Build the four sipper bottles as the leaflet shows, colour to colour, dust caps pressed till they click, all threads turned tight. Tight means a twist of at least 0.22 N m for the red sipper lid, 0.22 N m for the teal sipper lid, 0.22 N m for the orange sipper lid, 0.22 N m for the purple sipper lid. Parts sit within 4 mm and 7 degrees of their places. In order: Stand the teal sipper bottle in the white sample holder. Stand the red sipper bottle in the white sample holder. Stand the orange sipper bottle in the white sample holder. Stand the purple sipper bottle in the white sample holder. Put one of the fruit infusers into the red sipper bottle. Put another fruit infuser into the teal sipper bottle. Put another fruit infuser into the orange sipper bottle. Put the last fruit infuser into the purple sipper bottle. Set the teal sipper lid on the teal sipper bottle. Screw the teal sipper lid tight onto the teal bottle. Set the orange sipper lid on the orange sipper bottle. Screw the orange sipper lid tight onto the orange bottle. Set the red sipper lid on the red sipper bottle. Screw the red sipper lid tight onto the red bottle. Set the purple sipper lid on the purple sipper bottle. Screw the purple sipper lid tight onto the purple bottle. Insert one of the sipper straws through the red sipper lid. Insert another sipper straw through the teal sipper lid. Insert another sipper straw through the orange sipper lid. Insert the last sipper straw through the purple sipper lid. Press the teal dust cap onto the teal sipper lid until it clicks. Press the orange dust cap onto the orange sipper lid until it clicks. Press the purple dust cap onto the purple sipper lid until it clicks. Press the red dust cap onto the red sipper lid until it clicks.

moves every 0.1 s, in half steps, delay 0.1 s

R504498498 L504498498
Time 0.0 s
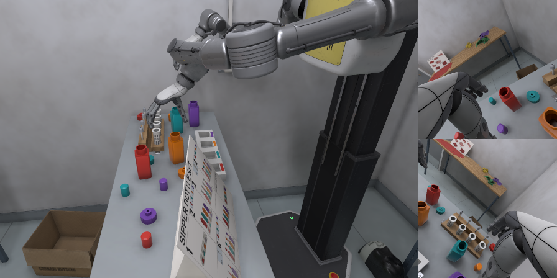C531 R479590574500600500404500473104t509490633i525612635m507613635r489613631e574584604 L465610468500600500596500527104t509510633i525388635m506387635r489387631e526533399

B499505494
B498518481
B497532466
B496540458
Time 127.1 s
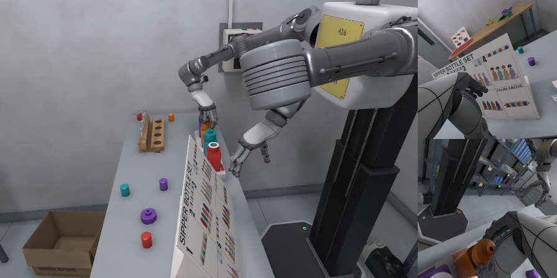C531 R500637517500600500559500419046t513519634i525581635m506582635r489543570e544569594 L533623420500600500589500546104t509510633i525388635m506387635r489387631e530535360

R502498500500552500500t501516497i499492499m500491498r500500497
R504498499500580500500t501515497i499491499r500500497
R504498501500598502500t501515498r500500497
R504500499500604502500t501516498r500500497e577514538
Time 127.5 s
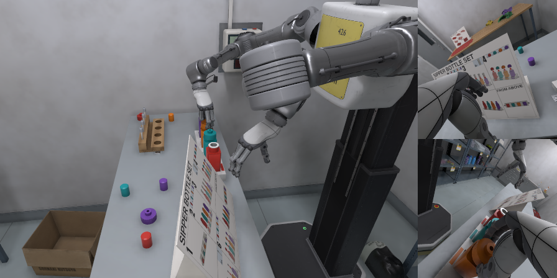C531 R500637517501600501507501400045t514520634i526580635m507581635r489543566e555568602 L534623420500600500589500546104t509510633i525388635m506387635r489387631e530535360

R504500499498604502500t501516497r500501497
R504500497498604502500t501516497m500492498r500501497e585578502
R503500495500602502500t501516497r500501497
R504500497501604504500t501516497r500501498
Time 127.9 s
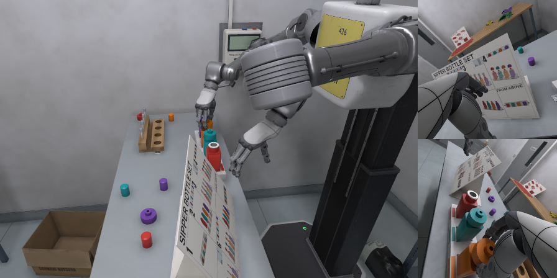C531 R500637517502600500435501424045t514520634i526580635m507581635r489544562e572583603 L534623420500600500589500546104t509510633i525388635m506387635r489387631e530534360

R504500497503606504500t501516497r500501498
R504498497502606502500t501516497r500502499
R502500498502604502500t501516497
R502500498504604501500t501516497
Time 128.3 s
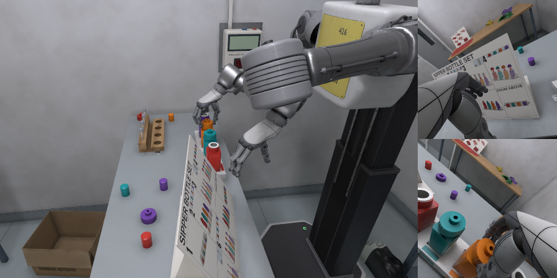C531 R500637517500600498400500492045t514520634i526580635m507581635r489546560e582609584 L534623420500600500589500546104t509510633i525388635m506387635r489387631e530534360

R504498497504598499500t500510498i500495499m500495499
R503498495504578499500t500502500i500499500m500499500r500499500
R504500497504550499500t500499500i500501500m500501500
R504498499
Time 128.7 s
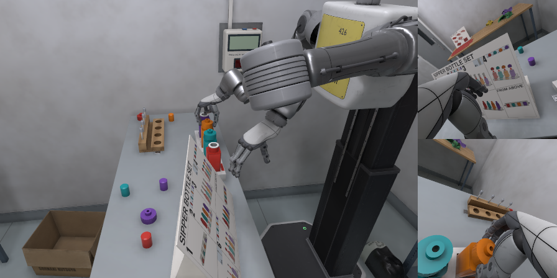C531 R500637517500600499412501548047t513518634i526581635m507582635r489546561e580622563 L533623419500600500589500546104t509510633i525388635m506387635r489387631e530534360

R504498499502496500500i500501500m500501500
R502498500502474500500t500499500i500501500m500501500
R502500500502450500500t499496500i500504500m500504500
R502500502500422500500t499493500i499508500m500507500r500499504e511444602
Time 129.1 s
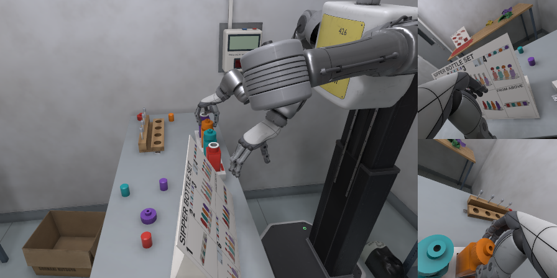C531 R501638517500600501405500531050t513517634i526583635m507584635r489546560e581619569 L534623420500600500589500546104t509510633i525388635m506387635r489387631e530535360

R502498502498404500500t499495500i499506500m500505500r500498506
R502496502498396500500r500498508
R502496500496396501500r500499506
R502496500496396501500r500500504
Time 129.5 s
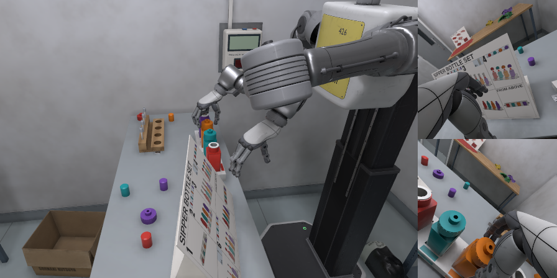C531 R501638517500600502409501458061t512512634i525589635m507589635r489543568e580600593 L534623420500600500589500546104t509510633i525388635m506387635r489387631e530535360

R502496500496396499500t500501500r500500503
R502496500496396499500
R500494502496396499500
R500494502498398498500e410414497
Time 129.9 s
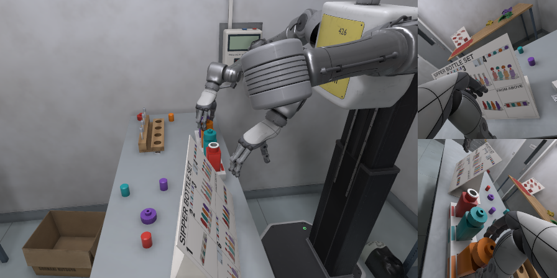C531 R501638517500600502467501406060t512513634i525589635m507589635r489543571e564572605 L533623420500600500589500546104t509510633i525388635m506387635r489387631e530535360

R500494500498398498500
R502494498497396496500
R501492496497402496500t500502500i500497500m500497500
R501492494498424498500t501505500i500495500m500495500
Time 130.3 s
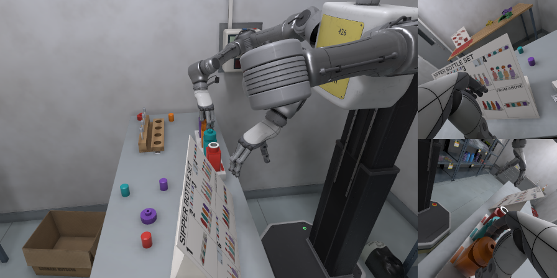C531 R500638517499600500541500409060t512513634i525588635m507589635r489543571e548566598 L533623420500600500589500546104t509510633i525388635m506387635r489387631e530535360

R503494495500448498500m500495500
R504496497502474498500t501504500i500495500m500495500
Rt501504500i500495500m500495500
Rt501504500i500495500m500495500
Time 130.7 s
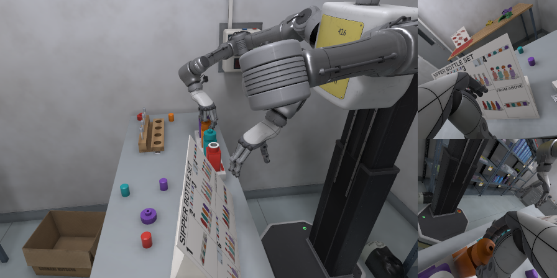C531 R500637517500600500561500421048t513518634i525582635m507582635r489543571e543567594 L533623420500600500589500546104t509510633i525388635m506387635r489387631e530535360

Rt500499500i500495500m500499500
R502500498500510500500t500507499i500497499m500497499r500500499
R502500498500530500500t501518497i500493499m500492498r500500497
R504498499500556500500t503530493i499488497m499487496
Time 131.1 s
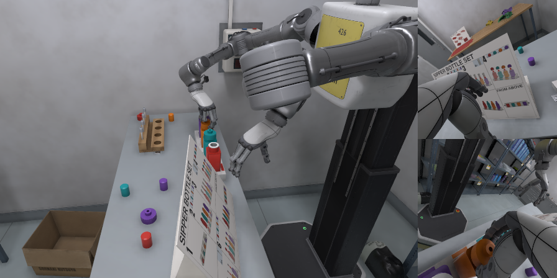C531 R500638517500600500552500415045t513519634i526580635m507581635r489543570e545567595 L533623420500600500589500546104t509510633i525388635m506387635r489387631e530535360

R504498501500584502500t503532492i498486497m499486496r500500497
R504498501500590502500t503532491i498483496m499484495r500500497
R504498499498568500500t503531491r500500497
R502498498498544502500t503531491m500484495r500500497
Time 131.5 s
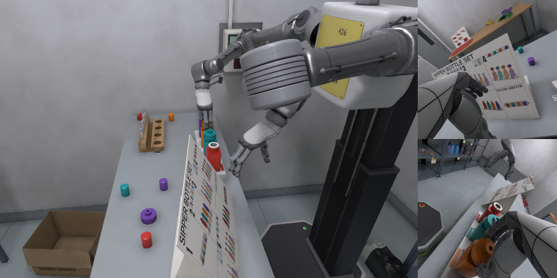C531 R501638517501600500498500400043t514521634i526580635m506580635r489543566e556566604 L534623420500600500589500546104t509510633i525388635m506387635r489387631e530535360

R500498498500536502500t503531491r500501497
R502498498500536502500t502531491r500501497
R504498499500536502500t502531491r500501497
R506498499500540502500t502531491
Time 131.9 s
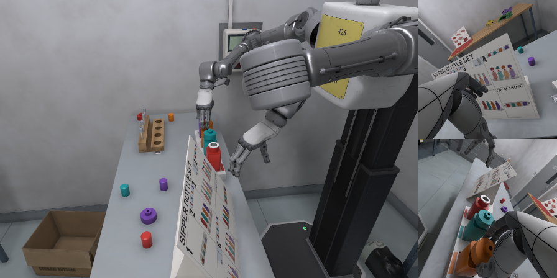C531 R500638517500600500471500404043t514521634i526580635m507580635r489544563e562568606 L533623420500600500589500546104t509510633i525388635m506387635r489387631e530535360

R504498497500558502500t502531491r500501498
R504500497500572502500t502531491
R504498499500562502500t502531491r500502499
R502498498500546502500t502531491
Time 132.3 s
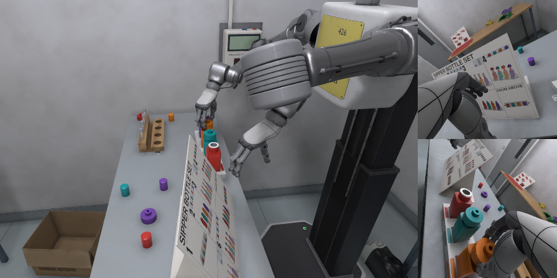C531 R501638517500600499432500427043t514521634i526580635m507580635r489546561e573581604 L534623420500600500589500546104t509510633i525388635m506387635r489387631e530535360

R502500498502540502500t502531491
R502498498502538500500t502531491
R504498497502538500500t502531491
R504498497502536502500t502531491
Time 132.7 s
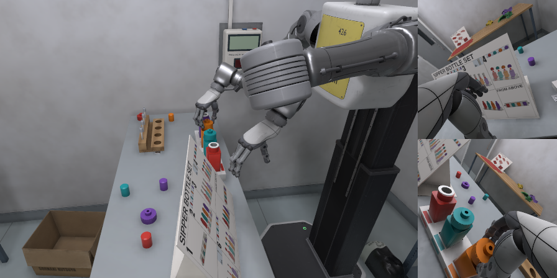C531 R500638517500600499413500450043t514521634i526580635m507580635r489547560e578592599 L533623420500600500589500546104t509510633i525388635m506387635r489387631e530535360

R502498498502536502500t502531491
R502498498502538500500t502531491
R504500497500538500500t502531491
R504500497502536500500t502531491
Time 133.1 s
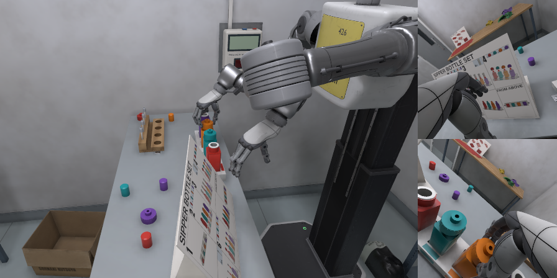C531 R500638517500600499403500476043t514521634i526580635m507580635r489547560e580602592 L533623420500600500589500546104t509510633i525388635m506387635r489387631e530535360

R504498497502536500500t502531491
R502498498502538500500t502531491
R502498498502538500500t502531491
R504498497502534500500t502531491
